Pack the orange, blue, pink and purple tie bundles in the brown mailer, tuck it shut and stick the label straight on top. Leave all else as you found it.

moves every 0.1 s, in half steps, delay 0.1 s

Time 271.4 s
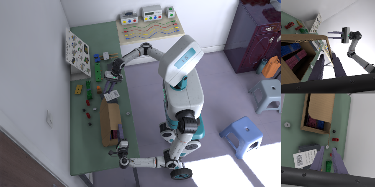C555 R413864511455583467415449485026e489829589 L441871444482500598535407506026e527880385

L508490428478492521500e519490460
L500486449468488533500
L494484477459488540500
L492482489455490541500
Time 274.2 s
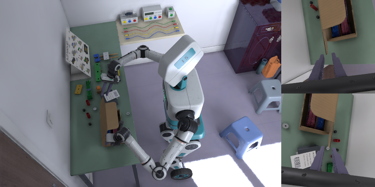C555 R408868508462587469412455484026e483830582 L425868410454587517589544514026e506849359

R484536487 L477538506
R491522492 L487524504
L498508502
R500500500
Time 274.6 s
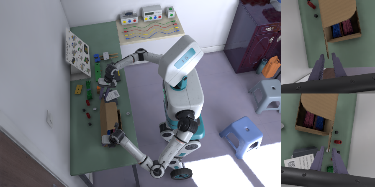C555 R404875505464588469411457483026e480833578 L419875411456588518590542513026e504851362

hold
R500500500500500500474 L500500500500500500474
hold
hold
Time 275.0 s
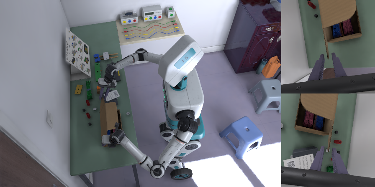C555 R404875505463588469411457483026e480833578 L419875412456588518590542513026e504851362

hold
hold
hold
R500500500500502500500 L500500500500498500500
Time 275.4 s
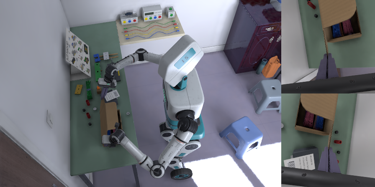C555 R404875505464588469411457483002e480833578 L419875412456588518590542513002e504851362

R506502501495514495500 L504502501507486497500
R512504500489528492500 L512504502513472494500
R516506499487536490500 L515504505515464494500
R518506499485538490500 L517506509517462493500e508524515
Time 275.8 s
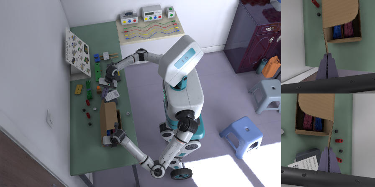C555 R406876505463588470408461498002e481834578 L421876412456588517588539528002e505852362

R521506497486542488500 L518506513517458493500
R521506493486544488500 L520506515517456493500
R522504489485546490500 L519504517517454493500
R523504485485546490500 L517502519517454493500e495502507
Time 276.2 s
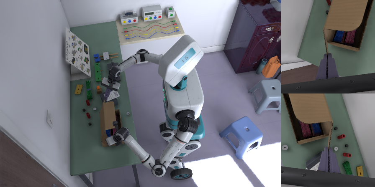C555 R410877504462588472410471532002e483836579 L425877414454588515575529559002e507857366

R523502483487546490500 L517502523515454494500e490486496
R521502481487546492500 L516502525515454494500e487484496
R522502477487548494500 L514502527515454496500e484484501
R520502475487548494500 L514502529515454496500e479484505
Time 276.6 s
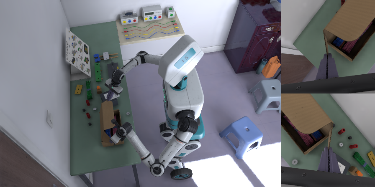C555 R416878500458588478429483568002e482840576 L429878420453588508546517587002e504855366

R518502475487546496500 L511502530514452498500e474484510
R519504473487546496500 L509504532514452500500e471484514
R517502470488546498500 L507502534514454500500e470484520
R515502470488546500500 L505502533514454502500e468482523
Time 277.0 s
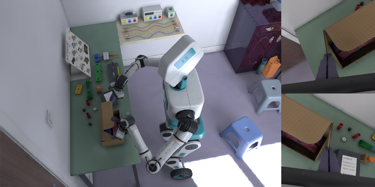C555 R419879495455588484454492588002e480844571 L431878426452588500516509598002e500853368

R511504469486546502500 L503504533513454504500e470482523
R511508471485544506500 L501506533513456508500e472484524
R514518478487534518500 L506516525509468520500e489492506
R518528489489520531500 L514528516503480531500e504496488
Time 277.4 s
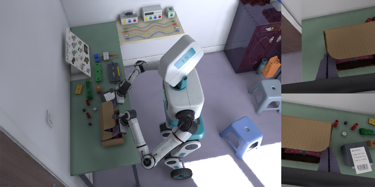C555 R422881488445583492489502599002e479851561 L431881433446583490479499598002e493849374

R516530499493504531500 L517528507499494532500e512494478
R511526508497494528500 L514526500494506527500e507478471
R509522509500492522500 L511522498493508521500e490454472
R505512505502496512500 L507512497e489462482
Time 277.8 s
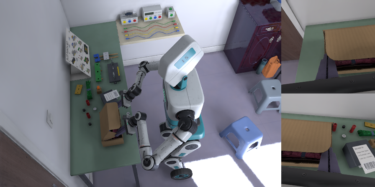C555 R425887489428569489487503599002e488857568 L434886434429569487480498598002e493844368

Le495484493
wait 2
R500500500500500500540 L502500500500500500522
R500500500500500500540
R500500500500500500540
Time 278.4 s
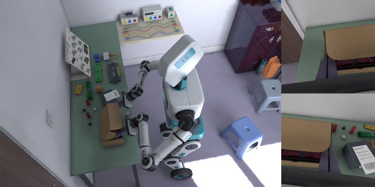C555 R426887489428568488486502599002e489857569 L435887434428568487480498598002e492842368

R500500500500502500540
R500500500500502500540
R500500500500500500540
R500500500500500500540
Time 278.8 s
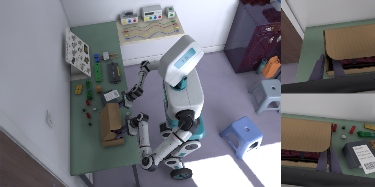C555 R426887489428568489487502599029e489857568 L435887434428568487480498598024e492842368

R500500500500500500539
hold
hold
R506496503 L506494501
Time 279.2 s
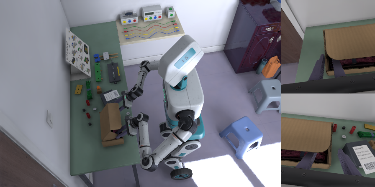C555 R426887489428568489487502599068e489857568 L435887434428568487480498598024e493842368

R522478504 L526476504e486474498
R541458507 L541460499e479448493
R557444509498502500500 L541458474e493436470
R568442507493508495500 L529460446502500498500e519430442
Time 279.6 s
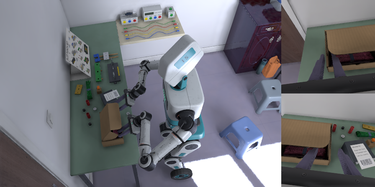C555 R434879490428568488487503599068e488856569 L442880432428568487481498598024e490833365

R577454502478518484500 L516454424505502497500e554432418
R572462491465528476500 L501442417508504491500
R557454475460534471500e464498448 L477426429512506486500
R541442460459536467500e420434457 L452420448517510481500e572448443
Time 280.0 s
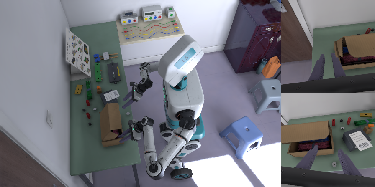C555 R449869488437576484507526596068e485858562 L442867416432573494483493598024e506818347

R528434454463538468500e404390466 L428430472522512477500
R518436454465540466500e423392465 L413452500526512476500
R503442454465540464500e448414469 L407490536524512478500
R487450457467542464500e465428480 L412528565522512479500
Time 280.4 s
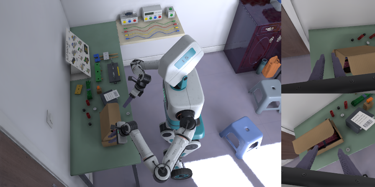C555 R453857480449584480538543582068e471841556 L427856413444582511489479597024e509813344

R470462463469542465500e478432496 L424554581520512479500
R459472467471542465500e487436508 L435568587520512479500
R446480473474544463500e492442513 L443576590519510481500
R435486477477544464500e492464497 L449578589517510481500
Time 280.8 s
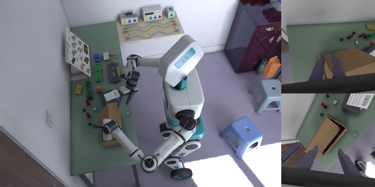C555 R446849471466591475573542553068e465825554 L410867430460587529493465594024e493817357

R426492480479542464500e493488483 L453578588515510480500
R430498483483538469500e492498474 L461572581515508482500
R445500487487530478500 L474558563510506487500
R463500492492520485500 L487538540508504491500
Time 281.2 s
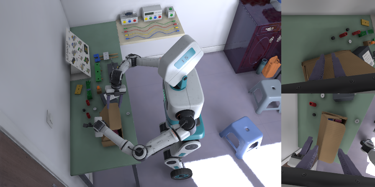C555 R431847467482594470594525522068e463820551 L399882448474587542493455589024e481824376

L497520520
R496500499500502500500
hold
hold
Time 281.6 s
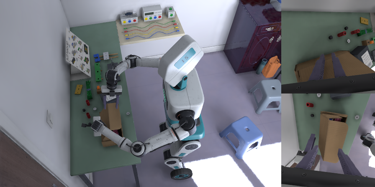C555 R428847467485594469597520516068e463820548 L398885452477587545493453588024e478827383

hold
R497524493 L496520510
R494548487 L495538519498500500500
R492558487 L496546524
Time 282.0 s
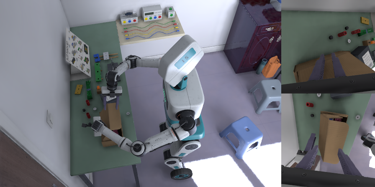C555 R427852465485594469597521516068e463823548 L398890454478587544493454588024e478829386

R494556489 L496542522
R501550492500498500500 L501540520
R505546497 L501532516500500502500
R506546501 L500518510
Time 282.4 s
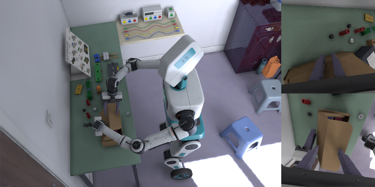C555 R427862463485594469596521517068e464828547 L397897458477587544493454588024e477832390

R506546501
R498544500
R488544498
R486546498e504512501
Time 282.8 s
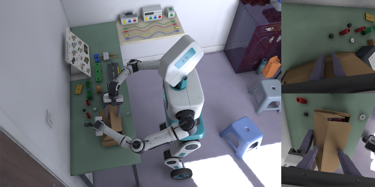C555 R427873463485594469596520517068e466834549 L398899458477587544494454588024e477833391

R488544498500500502500
R496544499499500506500
R506544501499500508500
R513544504
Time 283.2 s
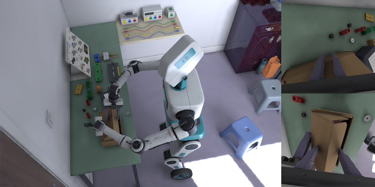C555 R426882463482593469596524517069e468838551 L397899458477587544494454588024e477833391

R517546505502500498500
R515542505505500485500
R513534504505500470500
R510530504506502464500
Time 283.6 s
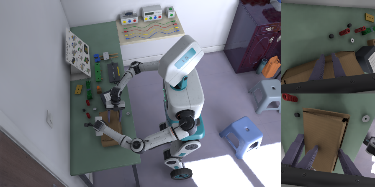C555 R429889464488595470597518517069e469841551 L397898458477587544494454588024e477833391

R506524501506502464500
R504518501505500466500
R504516501505500470500
R504514501505500483500
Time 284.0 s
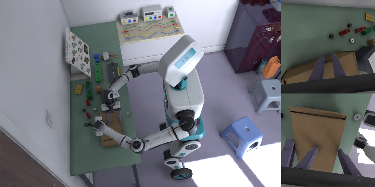C555 R430893464511596474598493517068e467840543 L397899458477587544493454588024e477833391

hold
R504502501500500498500
hold
R502498500500500498490 L500498498
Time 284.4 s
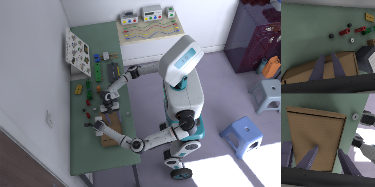C555 R430895464515596475598489517068e466840539 L398899458477587544494454588024e477833391

R504474501 L502480490
R506442501498498498500 L502460478
R513408504488494500500e493470529 L503444470
R527390510475490502500e503478557 L503440466
